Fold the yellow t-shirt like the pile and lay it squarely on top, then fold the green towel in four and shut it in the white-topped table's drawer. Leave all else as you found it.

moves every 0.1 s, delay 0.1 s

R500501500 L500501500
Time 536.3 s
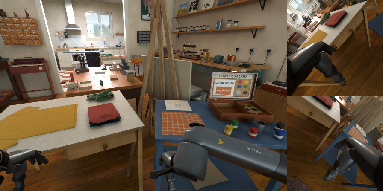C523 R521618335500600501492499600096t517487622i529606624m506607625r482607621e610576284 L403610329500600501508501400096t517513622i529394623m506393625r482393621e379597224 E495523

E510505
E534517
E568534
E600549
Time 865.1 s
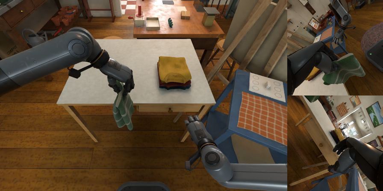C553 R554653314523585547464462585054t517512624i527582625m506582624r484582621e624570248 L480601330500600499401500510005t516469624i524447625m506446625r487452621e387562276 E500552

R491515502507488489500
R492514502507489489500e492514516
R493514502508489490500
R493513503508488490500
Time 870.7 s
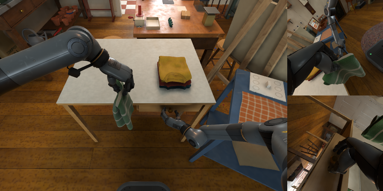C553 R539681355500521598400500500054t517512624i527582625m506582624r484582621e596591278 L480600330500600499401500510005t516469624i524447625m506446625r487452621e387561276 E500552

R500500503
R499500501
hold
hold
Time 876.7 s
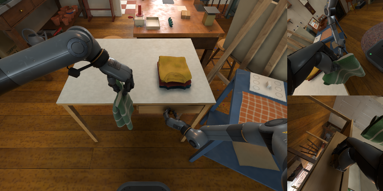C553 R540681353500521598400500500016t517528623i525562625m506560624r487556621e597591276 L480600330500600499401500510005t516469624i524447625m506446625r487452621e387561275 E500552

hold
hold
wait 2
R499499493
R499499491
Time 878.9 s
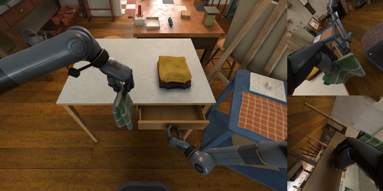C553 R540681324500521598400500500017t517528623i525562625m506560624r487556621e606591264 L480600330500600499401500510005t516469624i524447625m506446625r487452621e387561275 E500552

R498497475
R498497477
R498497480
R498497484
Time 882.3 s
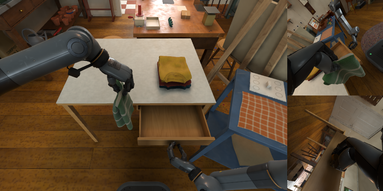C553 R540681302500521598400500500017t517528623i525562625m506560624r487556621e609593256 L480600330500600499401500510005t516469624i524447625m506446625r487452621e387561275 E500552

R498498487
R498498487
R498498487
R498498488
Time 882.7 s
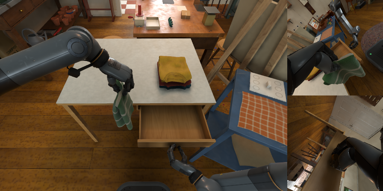C553 R540681299500521598400500500017t517528623i525562625m506560624r487556621e610594255 L480600330500600499401500510005t516469624i524447625m506446625r487452621e387561275 E500552

R498498488
R498498488
R498498487
R498498487
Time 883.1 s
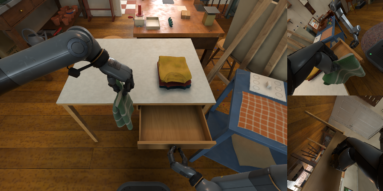C553 R540681297500521598400500500017t517528623i525562625m506560624r487556621e610594253 L480600330500600499401500510005t516469624i524447625m506446625r487452621e386561275 E500552

R498498487
R498498488
R498498490
hold
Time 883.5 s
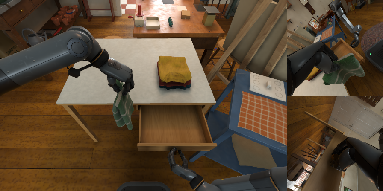C553 R540682295500521598400500500017t517528623i525562625m506560624r487556621e610594253 L480600330500600499401500510005t516469624i524447625m506446625r487452621e386561275 E500552

hold
hold
L501499497
L503499497
L505499497
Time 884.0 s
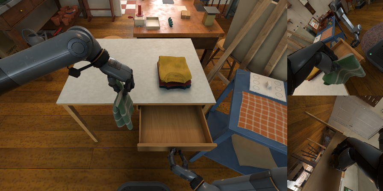C553 R540682295500521598400500500017t517528623i525562625m506560624r487556621e610594252 L480600330500600499401500510005t516469624i524447625m506446625r487452621e387561276 E500552

L507499497
L509499497
L512500498
L516500498500499500500
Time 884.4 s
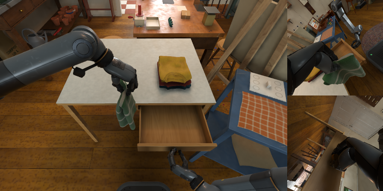C553 R540682295500521598400500500017t517528623i525562625m506560624r487556621e610594252 L485600330500600499401500510005t516469624i524447625m506446625r487452621e389563278 E500552

L520500497
L524500497501499500500
L526500497
L528500497501499499500
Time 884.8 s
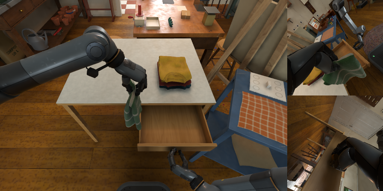C553 R540681295500521598400500500017t517528623i525562625m506560624r487556621e610594252 L495601330499600499400500509005t516469624i524447625m506446625r487452621e395565284 E500552

L530501498e526504521
L531501497500499500500
L531501497501499500500
L531501497501499500500
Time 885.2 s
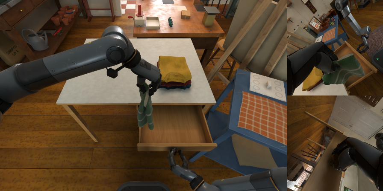C553 R540681294500521598400500500017t517528623i525562625m506560624r487556621e610594252 L508601330500600499400500507005t516469624i524447625m506446625r487452621e404565291 E500552

L531501498
L531502497501499499500
L531502497501498499500
L530502497
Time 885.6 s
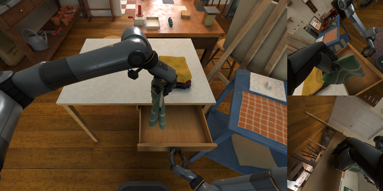C553 R540681295500521598400500500017t517528623i525562625m506560624r487556621e610594252 L522602330500600499400500506005t516469624i524447625m506446625r487452621e415567297 E500552

L531502497
L532503496
L533503496501499500500
L534503497501498500500
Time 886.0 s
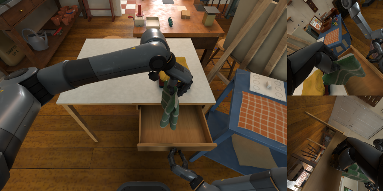C553 R540681295500521598400500500017t517528623i525562625m506560624r487556621e610594252 L536604330500600500400500505005t516469624i524447625m506446625r487452621e428567301 E500552

L534503497
L534505497e536498505
L533506497500499499500e535498503
L531506497
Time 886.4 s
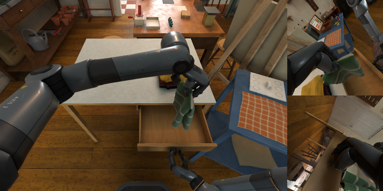C553 R540681295500521598400500500017t517528623i525562625m506560624r487556621e610594252 L549606330500600499400500504005t516469624i524447625m506446625r487452621e438567303 E500552

L528507496501499500500
L525509496501499500500
L521510497
L516513497501499499500
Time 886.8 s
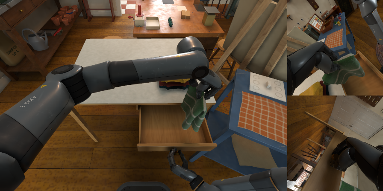C553 R540682295500521598400500500017t517528623i525562625m506560624r487556621e610594252 L563610330500600499400500502005t516469624i524447625m506446625r487452621e452567303 E500552

L513516496
L509519496501499500500
L507519497
L505518497501499500500
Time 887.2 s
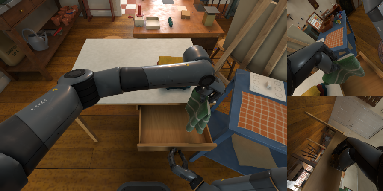C553 R540682295500521598400500500017t517528623i525562625m506560624r487556621e610594252 L568618330500600500400500501005t516469624i524447625m506446625r487452621e458570302 E500552

L504516497
L502512497
L500509496
L500506496
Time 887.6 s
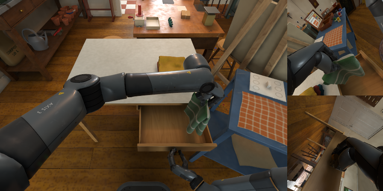C553 R540682294500521598400500500017t517528623i525562625m506560624r487556621e610594252 L569624330500600500400500500005t516469624i524447625m506446625r487452621e459572301 E500552

L500504496500499500500
L499502497
hold
hold
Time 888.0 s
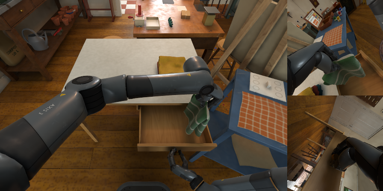C553 R540682295500521598400500500017t517528623i525562625m506560624r487556621e610594252 L570626330500600500400500499005t515469624i524447625m506446625r487452621e460573300 E500552

hold
hold
hold
L498498495
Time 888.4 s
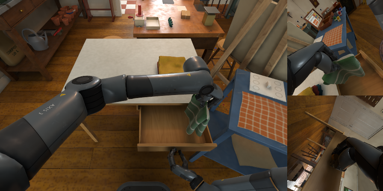C553 R540682294500521598400500500017t517528623i525562625m506560624r487556621e610594252 L570626330500600500400500499005t515469624i524447625m506446625r487452621e460573300 E500552

L497498494
L497499495
hold
hold
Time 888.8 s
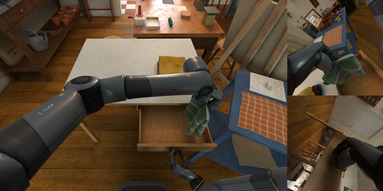C553 R540682295500521598400500500017t517528623i525562625m506560624r487555621e610594252 L569625330500600500400500499005t515469624i524447625m506446625r487452621e459573300 E500552

hold
hold
hold
hold
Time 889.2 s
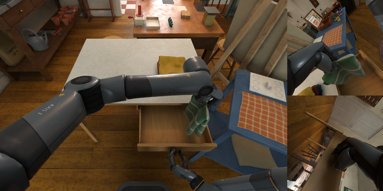C553 R540682294500521598400500500017t517528623i525562625m506560624r487556621e610594252 L569625330500600500400500499005t515469624i524447625m506446625r487452621e459573300 E500552

hold
hold
hold
hold
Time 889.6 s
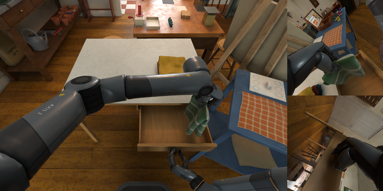C553 R540682294500521598400500500017t517528623i525562625m506560624r487556621e610594252 L569625330500600500400500499005t515469624i524447625m506446625r487452621e459573300 E500552

hold
hold
hold
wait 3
L500500497
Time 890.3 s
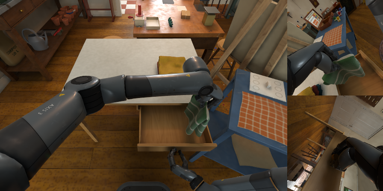C553 R540682294500521598400500500017t517528623i525562625m506560624r487556621e610594252 L569625330500600500400500499005t515469624i524447625m506446625r487452621e459573300 E500552

L501500497
L503501496
L504501496
L504502497
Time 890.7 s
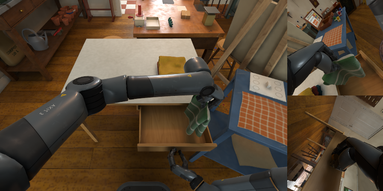C553 R540682294500521598400500500017t517528623i525562625m506560624r487555621e610594252 L571626329500600500400500499005t515469624i524447625m506446625r487452621e460574300 E500552

L505504497
L505505496
L504506496
L503506496
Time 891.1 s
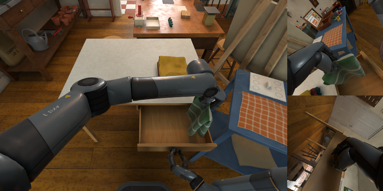C553 R540682294500521598400500500017t517528623i525562625m506560624r487555621e610594252 L573628329500600500400500499005t515469624i524447625m506446625r487452621e464574299 E500552

L501507497
L496507497501500498500
L491507497501500496500
R498498494 L483506497500500496500e485507501
